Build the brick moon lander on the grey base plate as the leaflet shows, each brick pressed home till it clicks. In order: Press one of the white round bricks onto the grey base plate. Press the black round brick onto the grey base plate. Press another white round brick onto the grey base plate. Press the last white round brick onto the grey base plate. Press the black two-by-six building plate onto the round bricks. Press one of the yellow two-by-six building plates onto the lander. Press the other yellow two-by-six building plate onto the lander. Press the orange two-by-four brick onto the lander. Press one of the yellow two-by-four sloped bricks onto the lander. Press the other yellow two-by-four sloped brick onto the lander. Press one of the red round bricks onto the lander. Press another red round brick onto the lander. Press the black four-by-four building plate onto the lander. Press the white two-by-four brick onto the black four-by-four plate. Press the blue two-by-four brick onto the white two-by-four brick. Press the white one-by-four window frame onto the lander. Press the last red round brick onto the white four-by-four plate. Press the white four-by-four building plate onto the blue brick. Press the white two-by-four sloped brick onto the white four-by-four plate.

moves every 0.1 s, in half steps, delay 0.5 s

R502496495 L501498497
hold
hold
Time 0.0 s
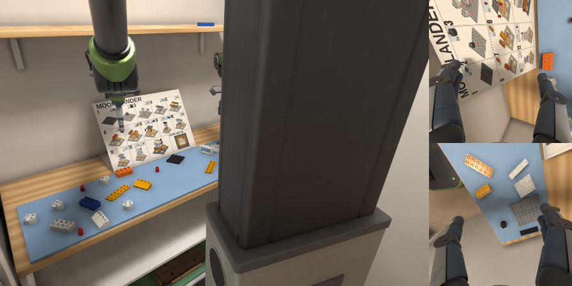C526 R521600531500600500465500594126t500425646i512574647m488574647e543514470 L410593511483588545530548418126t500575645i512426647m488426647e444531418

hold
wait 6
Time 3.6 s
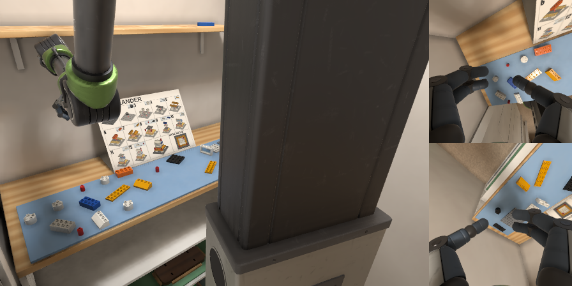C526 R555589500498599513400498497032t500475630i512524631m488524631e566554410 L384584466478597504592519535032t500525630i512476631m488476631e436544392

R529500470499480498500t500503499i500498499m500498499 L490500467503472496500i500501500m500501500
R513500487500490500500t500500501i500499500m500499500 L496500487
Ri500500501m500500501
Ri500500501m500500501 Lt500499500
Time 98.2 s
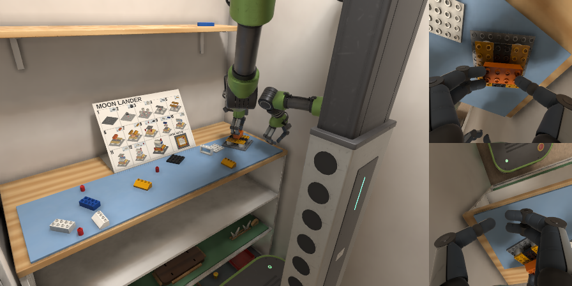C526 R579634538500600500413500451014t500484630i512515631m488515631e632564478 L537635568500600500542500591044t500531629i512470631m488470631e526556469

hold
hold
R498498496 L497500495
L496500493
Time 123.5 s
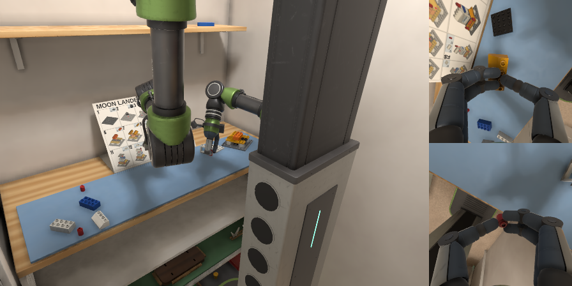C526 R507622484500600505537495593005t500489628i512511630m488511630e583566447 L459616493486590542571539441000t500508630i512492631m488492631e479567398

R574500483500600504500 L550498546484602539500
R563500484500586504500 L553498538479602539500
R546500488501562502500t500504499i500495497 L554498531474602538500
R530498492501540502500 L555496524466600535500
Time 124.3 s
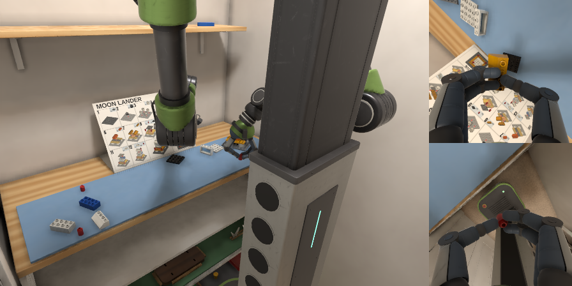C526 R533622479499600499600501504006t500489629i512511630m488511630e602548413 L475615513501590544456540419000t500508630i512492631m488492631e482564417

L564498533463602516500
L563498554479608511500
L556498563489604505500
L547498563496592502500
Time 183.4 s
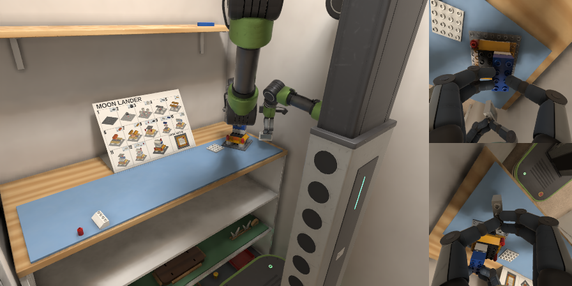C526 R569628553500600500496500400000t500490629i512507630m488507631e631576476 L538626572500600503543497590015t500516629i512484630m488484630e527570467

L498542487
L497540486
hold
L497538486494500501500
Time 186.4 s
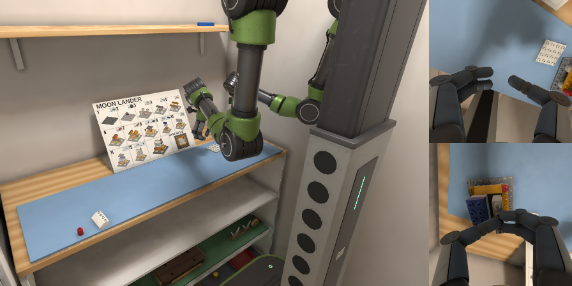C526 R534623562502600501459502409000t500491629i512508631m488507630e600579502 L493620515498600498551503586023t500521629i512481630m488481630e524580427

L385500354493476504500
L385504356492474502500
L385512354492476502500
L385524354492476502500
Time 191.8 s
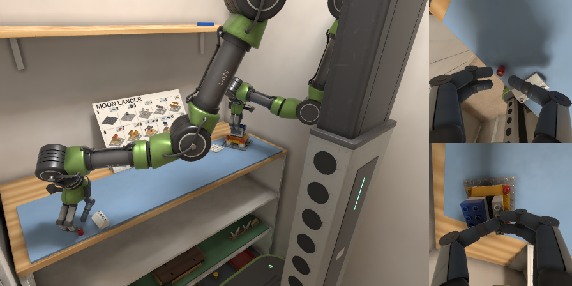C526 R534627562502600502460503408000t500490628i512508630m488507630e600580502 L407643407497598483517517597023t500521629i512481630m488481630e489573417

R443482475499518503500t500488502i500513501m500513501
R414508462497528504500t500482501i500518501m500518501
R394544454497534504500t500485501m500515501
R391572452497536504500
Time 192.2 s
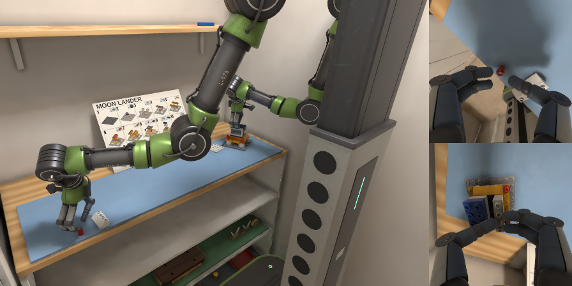C526 R534625562502600502460503408010t500486628i512513630m488512630e600580502 L407643407497598483517517597023t500521629i512481630m488481630e489573417

R411592460497530504500i500504500
R437594469499522503500
R467576483499514503500t500499500
R487552491
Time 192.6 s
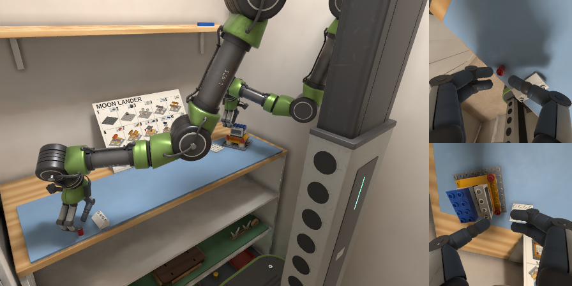C526 R524623558501600501450502413037t500472630i512526631m488526631e593578504 L407643407497598483517517597023t500521629i512481630m488481630e489573417

R498526496
hold
hold
R503500501
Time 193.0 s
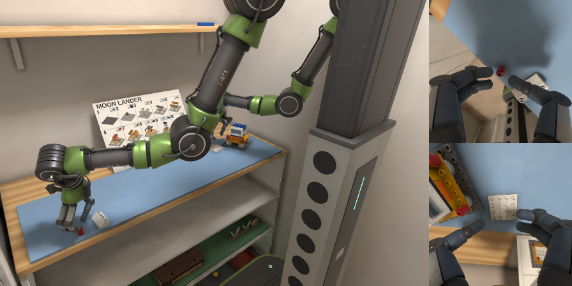C526 R509637552501600500437501423048t500467630i512532631m488532631e580574507 L406643407497598483517517597023t500521629i512481630m488481630e489573417

hold
hold
hold
R502510499 L502506499
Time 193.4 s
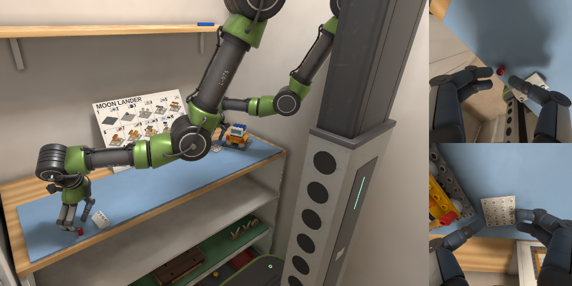C526 R508642551500600500435500424049t500466630i512532631m488532631e577573508 L407643407497598483517517597023t500521629i512481630m488481630e489573417

R499520498500498500500 L502516499
R499528498 L504526498
R499530498 L502528499
R500524500 L504524498
R502518499 L502516499
L504510500
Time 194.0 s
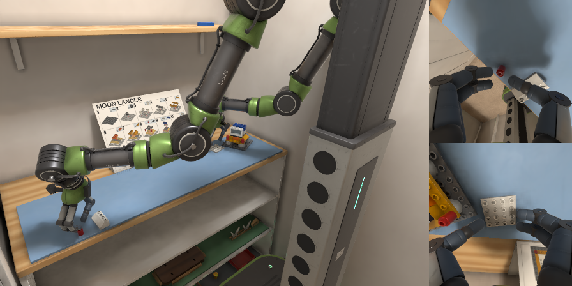C526 R508644551500600500435500424049t500466630i512532631m488532631e577573508 L407644407497598483517517597023t500521629i512481630m488481630e489573417

hold
R503500501 L503500501
Lt500496500i500504500m500504500
Li500505500m500505500
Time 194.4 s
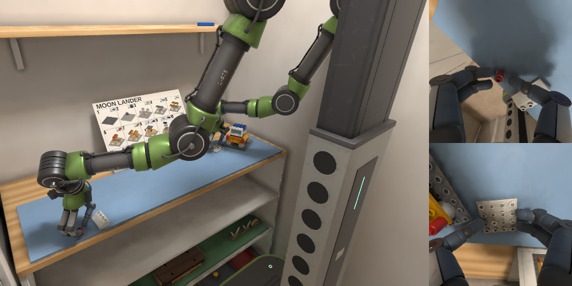C526 R508648551500600500436500423049t500466630i512532631m488532631e576573508 L407648407497598483517517597023t500521629i512481630m488481630e488572417

Lt500495500m500505500
Lt500496500i500505500m500505500
Lt500496500i500505500m500505500
Lt500496500i500505500m500505500
Lt500496500i500505500m500505500
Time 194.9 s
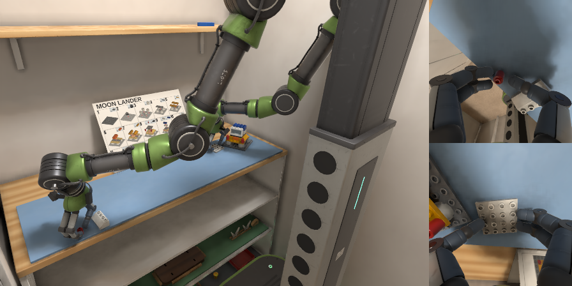C526 R508649551500600500436500423049t500466630i512532631m488532631e575573508 L407649407497598483517517597020t500519629i512482630m488482631e488572417

Lt500499500i500501500m500501500
Lt500498498i500501498m500502498
Lt500495496i500503497m500503497
Rt500504499i500496499m500496499 Lt500494496i500504497m500504497
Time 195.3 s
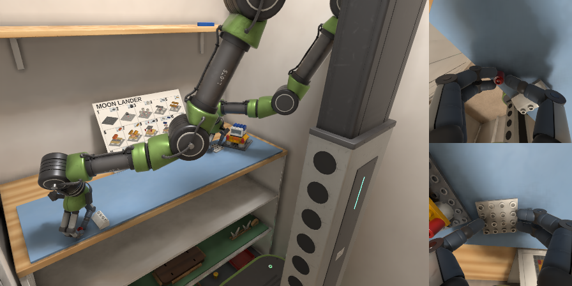C526 R508649551500600500436500423049t500466630i512532631m488532631e575573508 L407649407497598483517517597009t500514629i512488630m488488631e488572417

Rt500505499i500495499
Lm500504498
Rt500501500i500499500m500499500 Lt500496498
Rt500503499i500498499m500498499
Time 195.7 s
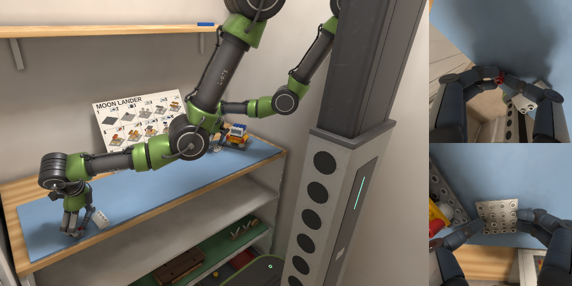C526 R508649551500600500436500423049t500466630i512532631m488532631e575573508 L407649407497598483517517597007t500513630i512489631m488489631e488572417

Rt500506498i500496499m500496499
Rt500508497i500495498m500495498
hold
Rm500494498
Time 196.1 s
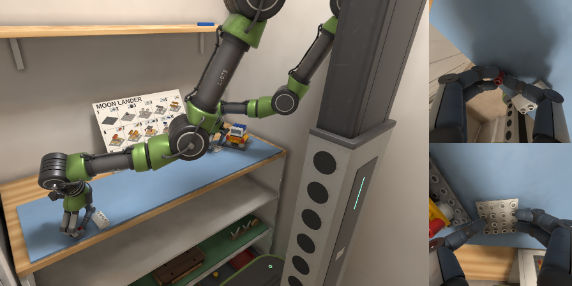C526 R508649551500600500436500423044t500469630i512530631m488530631e575573508 L407649407497598483517517597005t500512628i512489630m488490630e488572417

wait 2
R502486499
R502470499
R503436501
R508406503500498500500
R524380513500494500500
R544372525500488500500
R578380544500480500500
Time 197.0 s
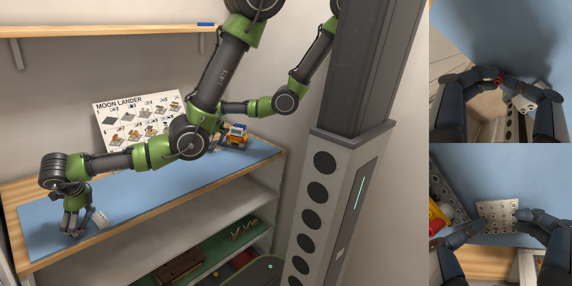C526 R508647551500600500436500423044t500469629i512530631m488530631e576573508 L407649407497598483517517597005t500512628i512489630m488490630e488572417

R606396559500472500500
R623430568499470498500
R623464568499470498500
R601500554501478497500 Lt500497499i500505498m500505497
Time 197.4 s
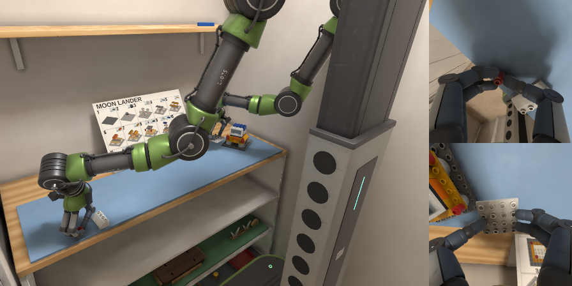C526 R510630553500600500438500421044t500469629i512530631m488530631e580575507 L407649407497598483517517597005t500512628i512489630m488490630e488572417

R572524538501484497500
R539532521
R518530509
R508520503
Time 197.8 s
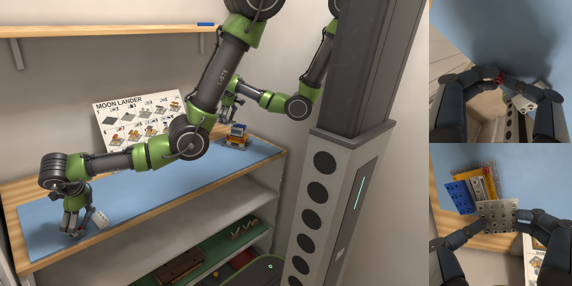C526 R527617563499600499451499413044t500469629i512530631m488530631e593578506 L407649407497598483517517597005t500512628i512489630m488490630e488572417

R504510500
hold
hold
hold
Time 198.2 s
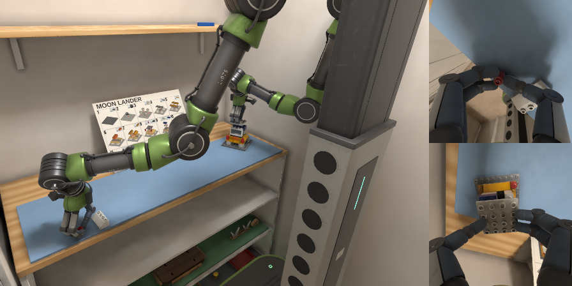C526 R536621568501600499457500410044t500469629i512530631m488530631e598579504 L407649407497598483517517597005t500512628i512489630m488490630e488572417

R502500499501500502500
R502502499
R502504499
R502504499
R502506499
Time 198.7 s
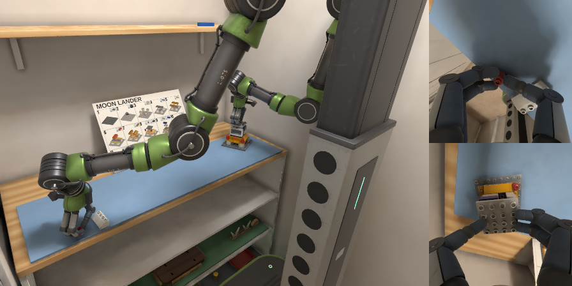C526 R537622568501600499457500410044t500469629i512530631m488530631e599579503 L407649407497598483517517597005t500512628i512489630m488490630e488572417

hold
R502506499
hold
R504506500
R504506500
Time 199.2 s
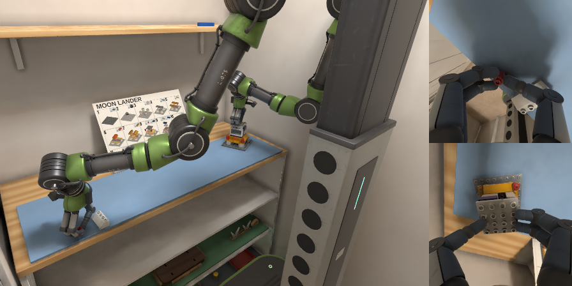C526 R536623568500600500457500410044t500469629i512530631m488530631e599579503 L407649407497598483517517597005t500512628i512489630m488490630e488572417

R504512500
R505518497499500498500
R505524497
R507528496
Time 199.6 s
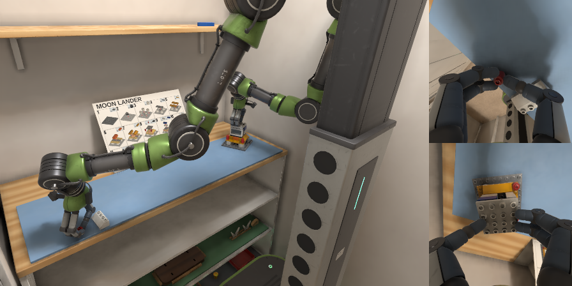C526 R536624568500600500457500410044t500469629i512530630m488530631e599579503 L407649407497598483517517597005t500512628i512489630m488490630e488572417

R508534498496500497500 Lt500497499i500505496m500504498
R510538497
R510544497
R512548496495500498500
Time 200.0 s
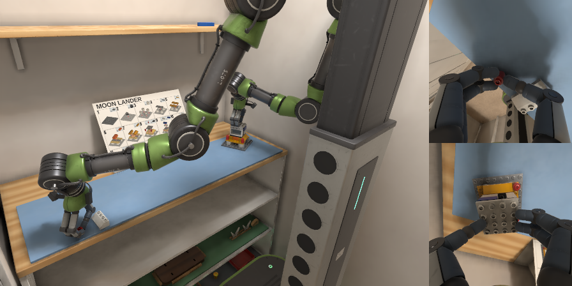C526 R536624568500600500457500410044t500469629i512530630m488530630e599579503 L407649407497598483517517597005t500512628i512489630m488490630e488572417

hold
hold
R511542495
hold
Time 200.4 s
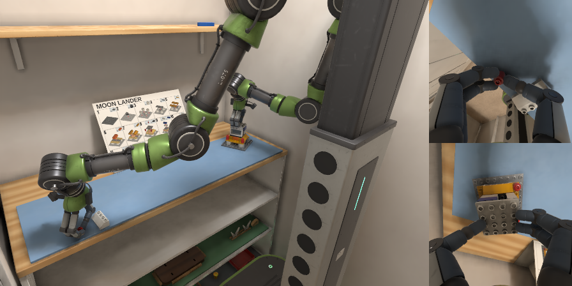C526 R536625568501600501457501410044t500469628i512530629m488530629e599579503 L407649407497599483517517597005t500512629i512489630m488490630e488572417

hold
R507520496497500499500t500504501i500497501m500497501 L502484504
R504502498500500500500t500501500i500499500m500499500 L503468505499502498500
R503498501t500499502i500501502m500501502 L513434516499504498500
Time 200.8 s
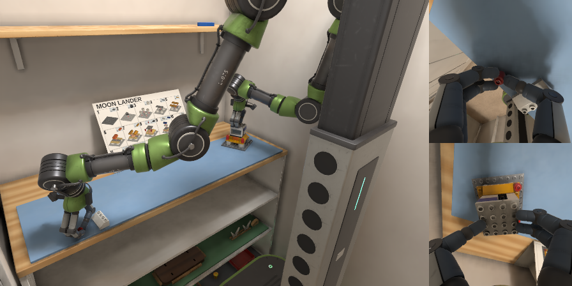C526 R536626568500600501457501410045t500469626i512531628m488531628e599579503 L407649406497599483517517597005t500512629i512490630m488490630e488572417

R503494501t500498504i500502504m500502504 L525402532498506501500
R503484501t500498503 L547380563499512507500
R505470497t500502502i500500501m500501501 L568374596499516512500
R514440493t500505500 L584388623501522515500
R529416481t500505500i500500499m500500499 L593408641504526516500
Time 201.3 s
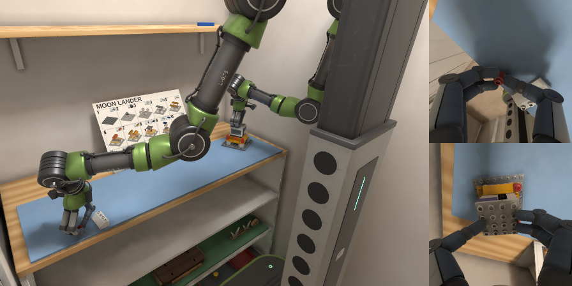C526 R536626568501600501457501410045t500469627i512531628m488531628e599580503 L407645408497598483518517597005t500512629i512490630m488490630e489573418

R559420462500498500500t500505499i500501500 L603442648504534513500
R589442440t500501500i500498500m500499500 L610470648504540509500
R615468422498498501500t500503498i500496499m500496499 L617490645502546504500
R629486413t500503500i500495500m500495500 L621498643501550502500
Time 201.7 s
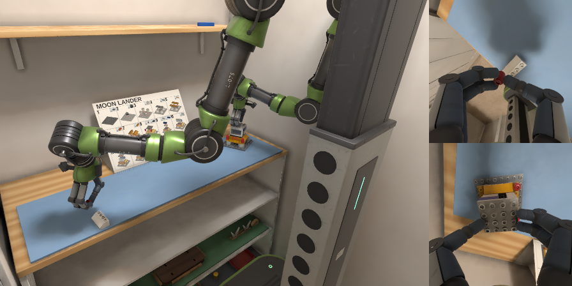C526 R537623568501600501457501410047t500469630i512532631m488532631e599580503 L414628418492598482523519595005t500512629i512490630m488490630e498576421

R636496410i500495500m500495500 L620500641502554499500
R634500410497502499500i500495500m500495500 L622502640502556499500
R624500418497506499500i500495500m500495500 L622502640502560499500
R606500427499508498500t500502500i500499500m500499500 L622502640502562499500
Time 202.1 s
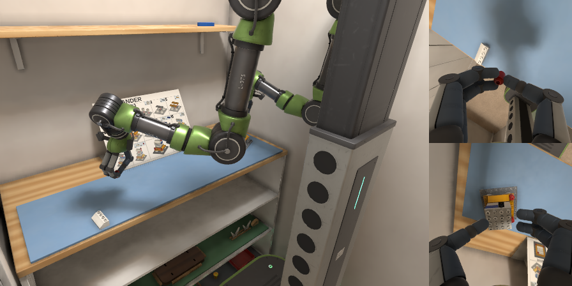C526 R548610560500600501458501409040t500473629i512531631m488531631e609580496 L432618445481597487542520588005t500512629i512490630m488490630e519580426

R578500445500508500500t500500501i500498500m500498500 L624502639502562499500
R550500466t500499500 L624502639502562499500
R525500483t500499500 L624502637501562497500
L624502637501562497500
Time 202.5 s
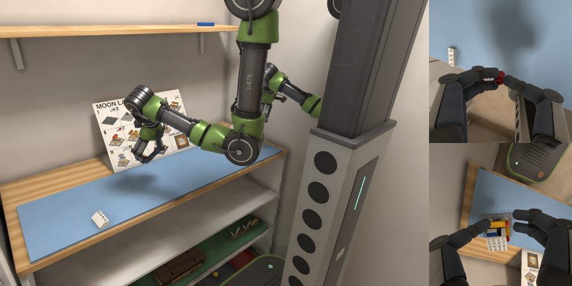C526 R570610545500600500457500409032t500476629i512525630m488525630e631577481 L451618468477597493567521572005t500512629i512490629m488490630e528580424

L624502637501560497500
L627502638501556497500
L629500637501554497500
L631500636498552496500
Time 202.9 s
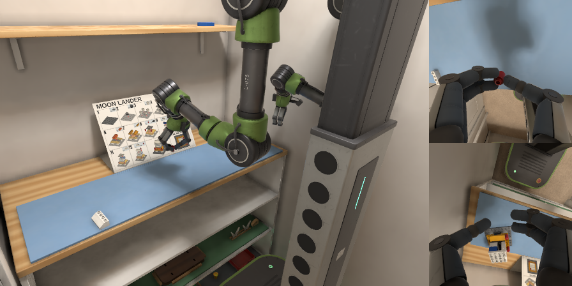C526 R581610538499600500454500411030t500476630i512523630m488524630e641573474 L471618491476597501587521545005t500512629i512490629m488490630e528580423

L631500636496548497500
L631500636495546498500t500496498i500504498
L632500635495544498500
L632500635493542499500
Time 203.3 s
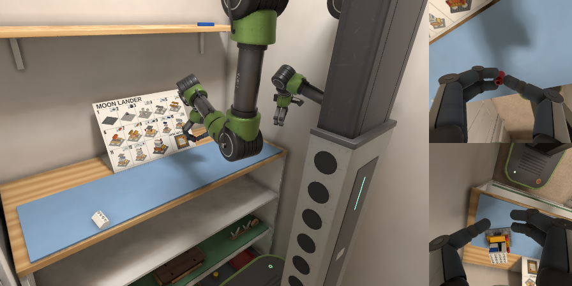C526 R581610538500600500454500411030t500476629i512523630m488523630e642572473 L491618513478597508597521515005t500512629i512490629m488490630e523580431

L632498635491540500500
L632498633491536500500
L624498628493532499500
L615498617495526498500
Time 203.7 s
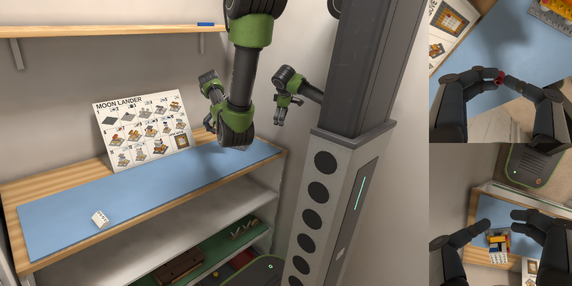C526 R581610538500600500454500411030t500476629i512523630m488523630e642572473 L511619535481598510597520488005t500512629i512489630m488490630e521577449

L589502592497520499500
L561508563
L533514535500508500500
L514514515
